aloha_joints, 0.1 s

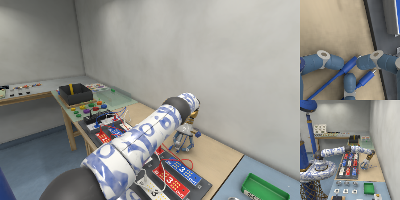R joints -6 75 25 41 -21 95 -111, 566 139 12, -46 -10 -88, -63 73 25, 21, tips 0 -18 132, 16 9 132, -16 9 132. Torso joints 573. Base. Camera 44 -210 538, 62 69 -37, 75 -66 1
[-0.110, 1.311, 0.438, 0.718, -0.361, 1.657, -1.937, 0.15, 0.000, -0.018, 0.132, 0.016, 0.009, 0.132, -0.016, 0.009, 0.132, 0.573, 0.000, 0.000, 0.000]

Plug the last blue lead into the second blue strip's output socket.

[-0.098, 1.313, 0.433, 0.716, -0.381, 1.661, -1.988, 0.15, 0.000, -0.018, 0.132, 0.016, 0.010, 0.132, -0.016, 0.009, 0.133, 0.573, 0.000, 0.000, 0.000]
